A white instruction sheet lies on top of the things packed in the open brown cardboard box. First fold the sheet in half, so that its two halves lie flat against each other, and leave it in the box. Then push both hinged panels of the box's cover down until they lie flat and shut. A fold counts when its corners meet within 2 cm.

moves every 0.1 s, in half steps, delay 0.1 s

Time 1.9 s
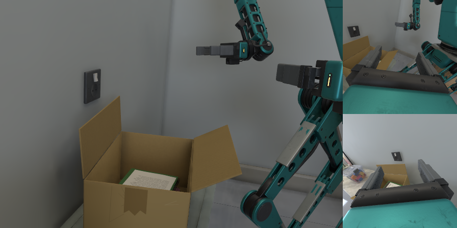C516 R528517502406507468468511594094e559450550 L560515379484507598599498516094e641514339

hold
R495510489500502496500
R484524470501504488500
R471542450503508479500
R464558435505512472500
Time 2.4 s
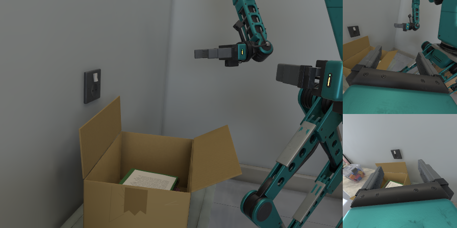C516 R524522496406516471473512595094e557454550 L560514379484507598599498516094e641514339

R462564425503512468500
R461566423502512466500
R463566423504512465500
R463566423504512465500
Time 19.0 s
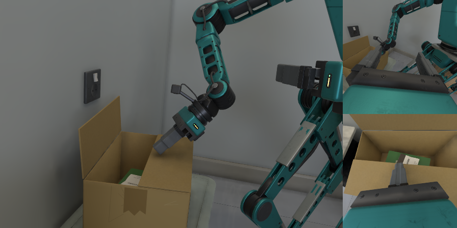C516 R497576437431571487482500598000e529491502 L560515379484507598599498516094e641514339

R431436489499502494500
R423436491501502493500
R421436490502502495500
R420438488502504495500e482458489
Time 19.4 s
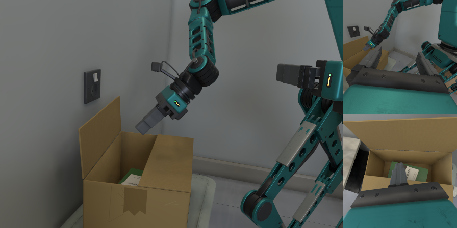C516 R482562435434574489484500599000e525482503 L560514379484507598599498516094e641514339

R421440490501504493500e482458484
R421444490501502493500
R423464495500502496500
R426488501500502496500
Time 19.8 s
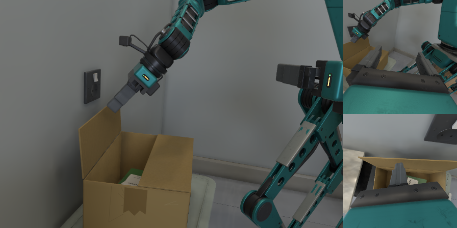C516 R464550433437577491486500599000e521475499 L560514379484507598599498516094e641514339

R435508503
R449520503501502497500
R477536504
R507544501
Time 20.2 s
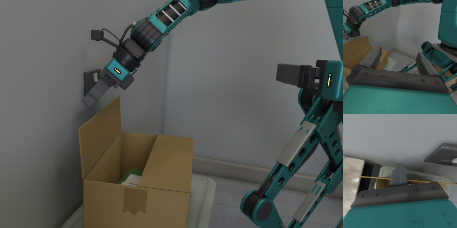C516 R451552433439579492488500599000e521477493 L560514379484507598599498516094e641514339

R545532497499500503500
R575514492498498505500
R587516493501500506500
R583530495501500506500
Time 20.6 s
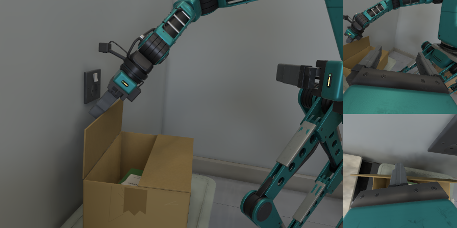C516 R463558433437577492487500599000e522480497 L560514379484507598599498516094e641514339

R578542493498500505500
R568552495498500505500
R555564495501500506500
R540566497501500506500e513540476
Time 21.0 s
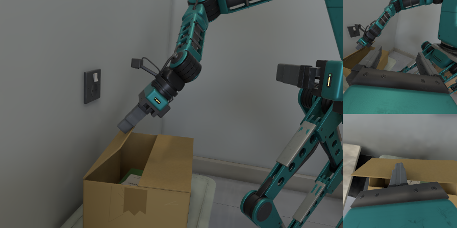C516 R479568431434575491487500599000e525488496 L560514379484507598599498516094e641514339

R523556498500500504500e510528478
R510542498499500503500e510524484
R504528500e508518490
R503518501
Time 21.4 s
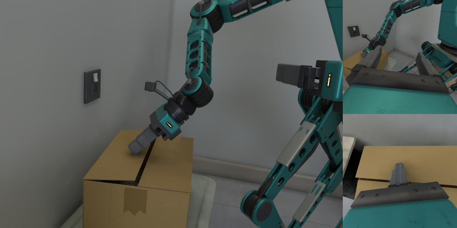C516 R483579431432572491487500599000e528493492 L560514379484507598599498516094e641514339

hold
R502508499500500500500
hold
hold
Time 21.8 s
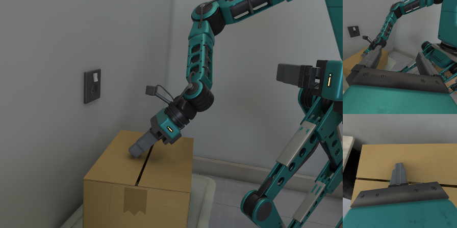C516 R483580431430571492488500599000e528494492 L560514379484507598599498516094e641514339

R505490502499500498540
R511468504499500498540
R519440509500500500540
R533428514500500500540
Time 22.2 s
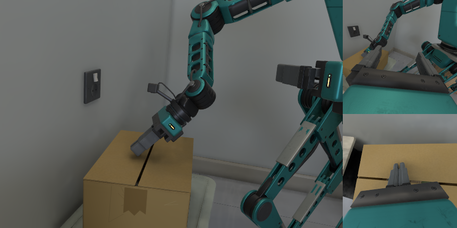C516 R485575432431572491488500599014e527490496 L560515379484507598599498516094e641514339

R545422521500500500540
R555424525500500500540
R559424528500500500540
R559428528502500499540
